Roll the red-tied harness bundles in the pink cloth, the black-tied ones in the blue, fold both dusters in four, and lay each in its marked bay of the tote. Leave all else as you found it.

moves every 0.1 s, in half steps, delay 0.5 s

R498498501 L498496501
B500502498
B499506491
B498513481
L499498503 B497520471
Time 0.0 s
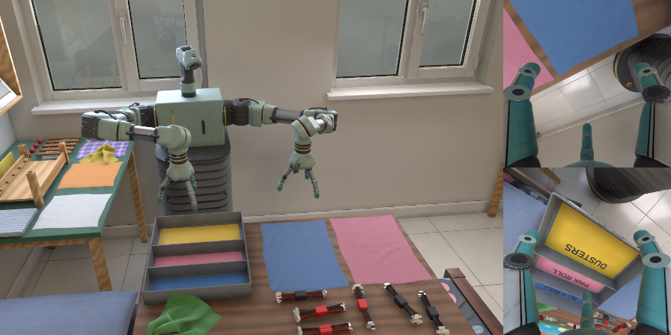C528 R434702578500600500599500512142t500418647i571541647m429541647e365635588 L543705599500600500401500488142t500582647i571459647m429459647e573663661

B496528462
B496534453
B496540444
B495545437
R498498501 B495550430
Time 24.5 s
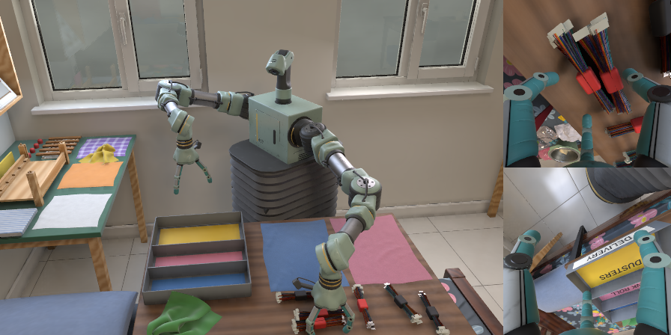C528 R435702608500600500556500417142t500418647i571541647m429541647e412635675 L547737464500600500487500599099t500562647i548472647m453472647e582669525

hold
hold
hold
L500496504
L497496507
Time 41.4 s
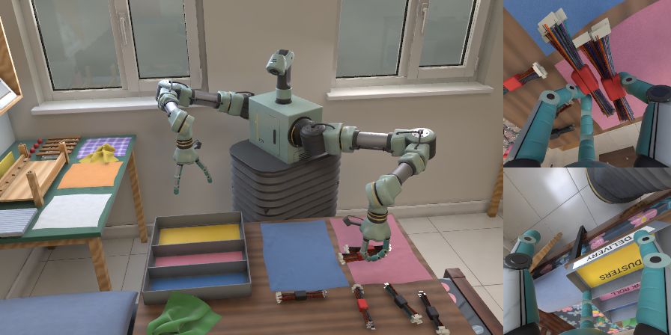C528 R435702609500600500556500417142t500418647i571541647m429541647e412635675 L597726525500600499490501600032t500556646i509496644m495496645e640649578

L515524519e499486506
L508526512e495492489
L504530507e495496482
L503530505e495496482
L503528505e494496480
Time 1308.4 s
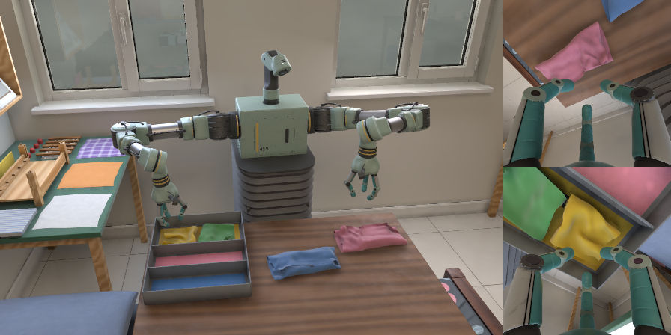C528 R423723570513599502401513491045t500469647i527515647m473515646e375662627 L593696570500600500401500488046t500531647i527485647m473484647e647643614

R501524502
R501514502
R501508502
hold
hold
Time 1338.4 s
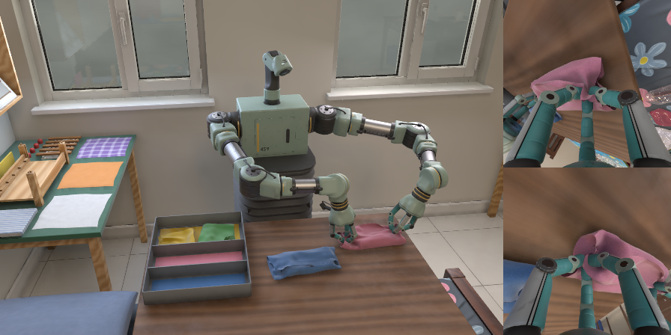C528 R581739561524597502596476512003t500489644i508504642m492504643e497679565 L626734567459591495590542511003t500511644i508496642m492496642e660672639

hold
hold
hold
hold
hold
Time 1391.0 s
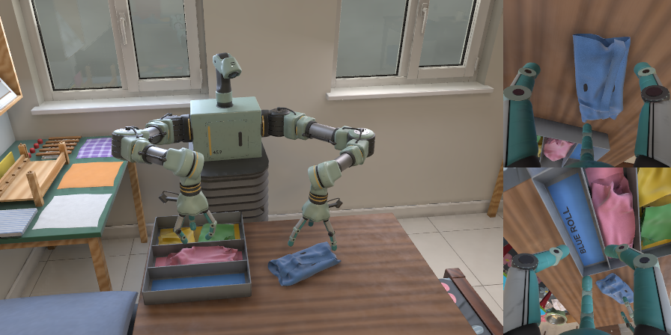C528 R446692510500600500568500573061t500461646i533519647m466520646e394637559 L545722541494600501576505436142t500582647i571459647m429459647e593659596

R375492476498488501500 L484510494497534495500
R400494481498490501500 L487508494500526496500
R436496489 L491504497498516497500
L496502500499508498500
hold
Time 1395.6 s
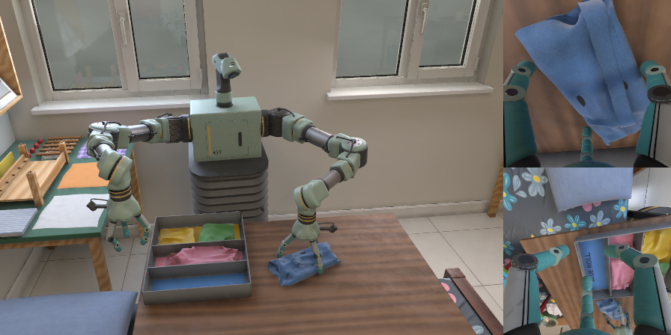C528 R406690500500600500557500582061t500461646i533519647m466520646e378636565 L541739538500600500546500411142t500591641i579455641m422455641e587666590

Lt500488506i490506506m511506506
Lt500488506i490506506
Li490505504m508505504
Lt500495502i492504502m508505502
Lt500496501
Lt500495500i496503500m505503500
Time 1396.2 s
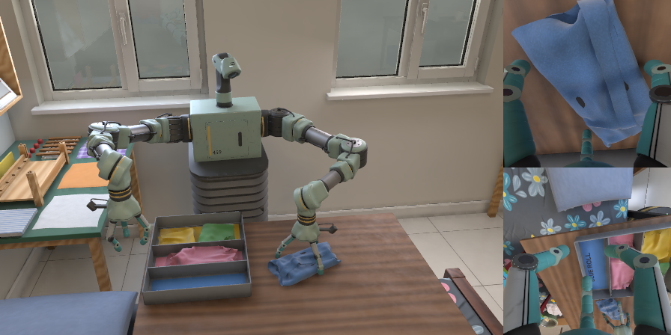C528 R406690500500600500557500582061t500461646i533519647m466520646e378636565 L540739538500600500546500411142t500588643i577456642m424456643e587666590

Lt500494500i499501500m501501500
Lt500497502i491506502m509505502
Lt500491503i481511502m518511502
Lt500485503i474515501m525515501
Lt500484502i479512500m521512500
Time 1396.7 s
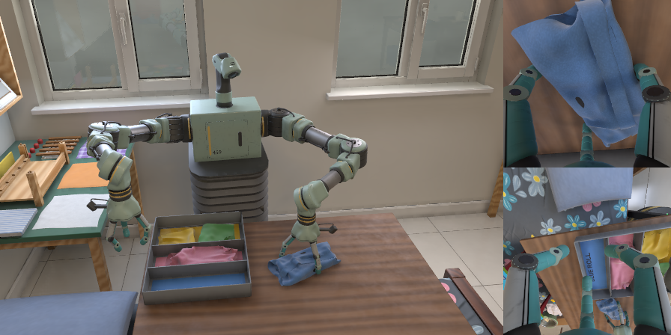C528 R406690500500600500557500582061t500461646i533519647m466520646e378636565 L540739538500600500546500411135t500577647i565462647m436463647e587666590

L501500502t500488500i488508499m511507499
Lt500489498i494505498m505504498
Li497504498m502503498
L501500502t500488499i498505499
Lt500488500i497505499m502505499
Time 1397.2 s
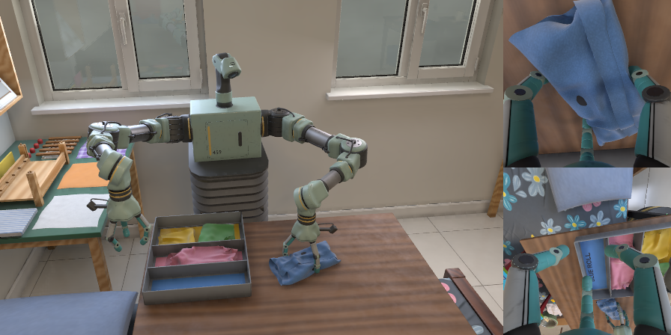C528 R406690500500600500557500582061t500461646i533519647m466520646e378636565 L540739538500600500546500411103t500569649i547471649m454472649e587666590

Li498505499m502504499
Lt500490500i499505500m501504500
L500498500i500504500
Lt500491500m500504500
hold
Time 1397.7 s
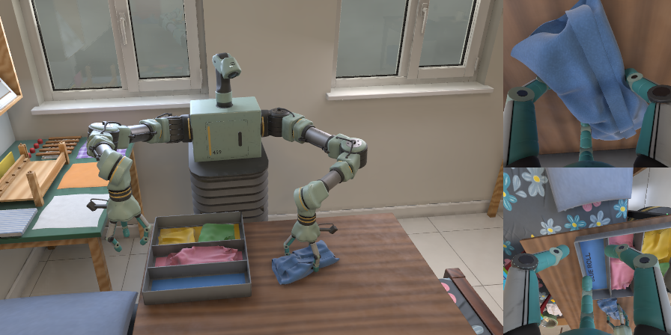C528 R406690500500600500557500582061t500461646i533519647m466520646e378636565 L541739538500600500546500411094t500565647i542472647m459472647e587666590

Li500504500
Lt500492501
Li501504500
Lm499504500
hold
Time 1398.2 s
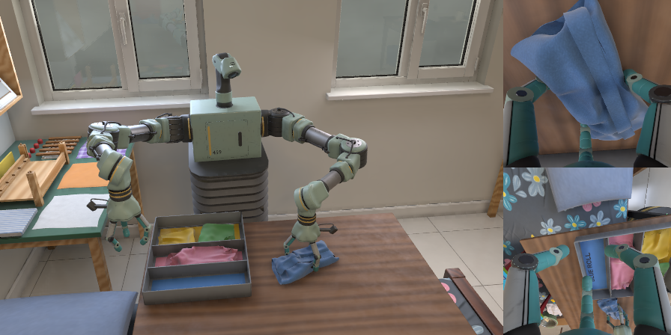C528 R406690500500600500557500582061t500461646i533519647m466520646e378636565 L541739538500600500546500411094t500564646i542471646m458471647e587666590

hold
hold
hold
hold
hold
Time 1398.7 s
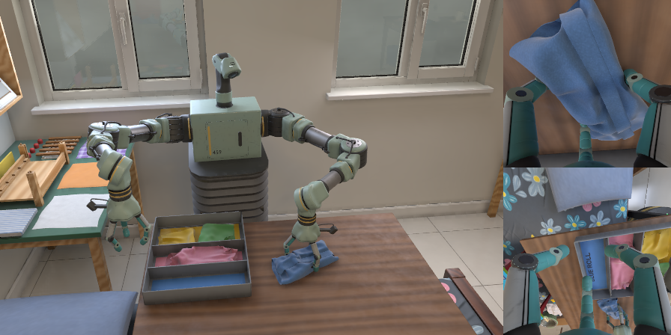C528 R406690500500600500557500582061t500461646i533519647m466520646e378636565 L541739538500600500546500411095t500565646i542471646m458471646e587666590

hold
Lt500491501
hold
hold
hold
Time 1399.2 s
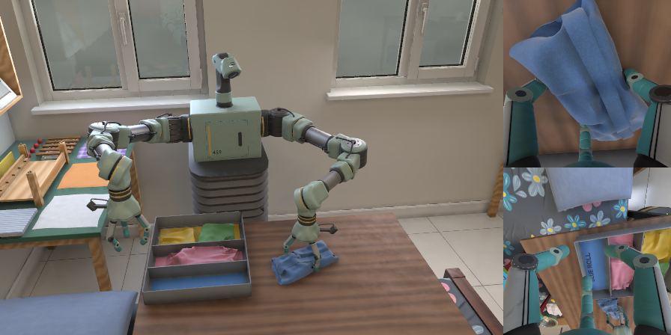C528 R406690500500600500557500582061t500461646i533519647m466520646e378636565 L541739538500600500546500411096t500566646i542471646m458471646e587666590

hold
hold
hold
hold
hold
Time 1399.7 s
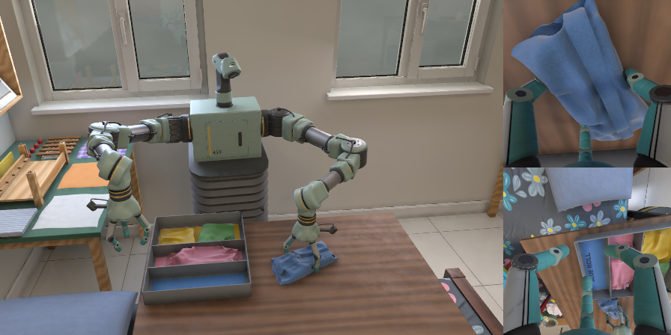C528 R406690500500600500557500582061t500461646i533519647m466520646e378636565 L541739538500600500546500411097t500566646i542471646m458471646e587666590

hold
hold
hold
hold
hold
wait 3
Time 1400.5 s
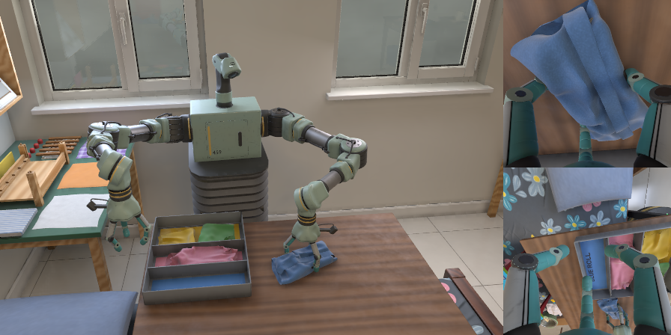C528 R406690500500600500557500582061t500461646i533519647m466520646e378636565 L541739538500600500546500411097t500567646i542470646m458470646e587666590

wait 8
L499496503
L499494503
L499488503
L501484502
L501480502
L501480502
L499480503
L499478503
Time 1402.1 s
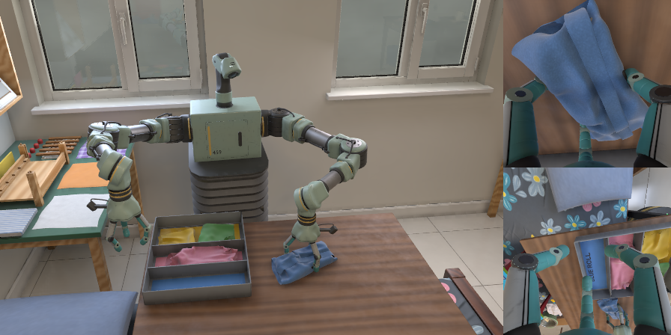C528 R406690500500600500557500582061t500461646i533519647m466520646e378636565 L541739538500600500546500411098t500567646i542470646m458470646e587666590

L499478503
L499478503
L499482503
L499484503
hold
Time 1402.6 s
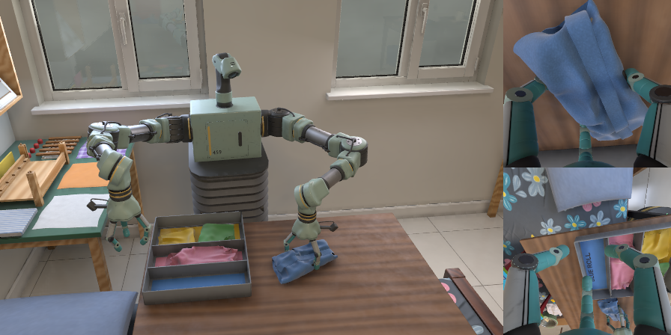C528 R406690500500600500557500582061t500461646i533519647m466520646e377636565 L541736538500600500546500411098t500567646i542470646m458470646e587664590

hold
hold
hold
L500484500
L497470499500502500500
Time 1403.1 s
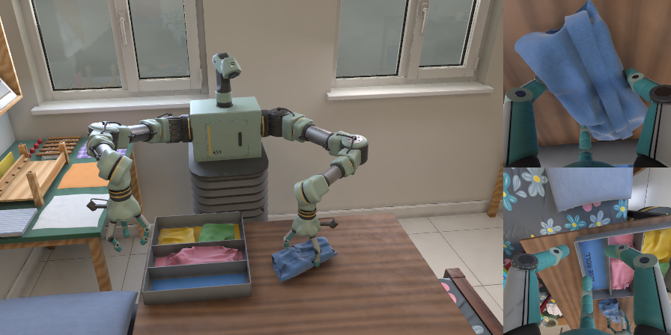C528 R406690500500600500557500582061t500461646i533519647m466520646e377636565 L541733538500600500546500411098t500567646i542470646m458470646e587662590

L493452497
L488440496500504500500
L481438493500506500500
L476442492500508500500
L466450488500508500500
L460456485500508500500
L448460481500508500500
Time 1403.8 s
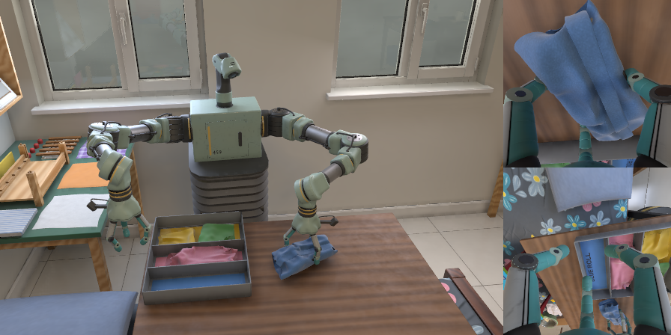C528 R406690500500600500557500582061t500461646i533519647m466520646e377636565 L540728537500600500545500411098t500567646i542470646m458470646e587659590

L440464477500508500500
L432468475498510501500
L431474473497510499500
L429482474497510499500
L430486476500510500500
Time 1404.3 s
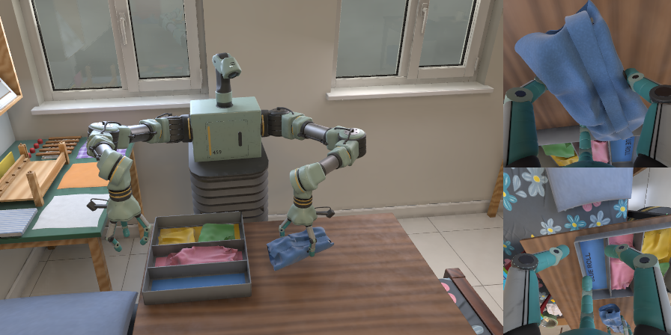C528 R406690500500600500557500582061t500461646i533519647m466520646e377636565 L535720535500600500541500409098t500567646i542470646m458470646e582654586

L431492478500508500500
L434494478498510501500
L435496480498508501500
L435496480498510501500
L433496481498510501500
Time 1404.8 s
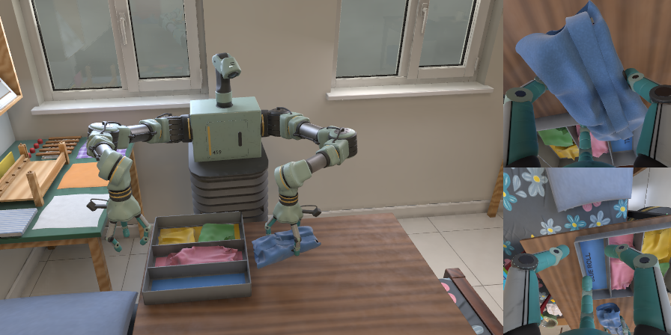C528 R406690500500600500557500582061t500461646i533519647m466520646e377636565 L520715529500600500534500406098t500567646i542470646m458470646e571651579

L433496481498510501500
L433496481498510501500
L433496481500508500500
L432496482500510500500
L432496482500508500500
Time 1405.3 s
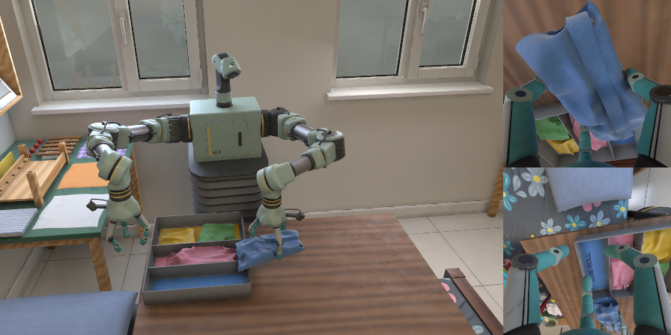C528 R406690500500600500557500582061t500461646i533519647m466520646e377636565 L509714525500600500529500404098t500567646i542470646m458470646e559651573

L433496484498510501500
L433496484498508501500
L434496485497510499500
L432496487497510499500
L432496487497510499500
